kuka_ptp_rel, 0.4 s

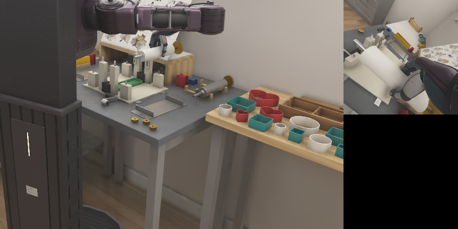R joints 107 76 -110 123 111 -53 -37, 386 -197 998, 1 -1 -100, 27 96 -1, 35, tips 14 13 104, 17 61 105, 3 61 105, -11 61 102, -23 61 92. Torso joints 672. Base. Camera -1036 -795 1415, 86 31 -40, 37 -92 8

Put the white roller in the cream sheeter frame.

PTP_REL {A1 1.73, A2 -12.05, A3 -0.50, A4 8.66, A5 -11.82, A6 7.35, A7 24.61}
GRIP(20.2)
SET_thumb({thumb_x -1.2, thumb_y 0.1, thumb_z 0.0})
SET_torso({t1 -1.2})
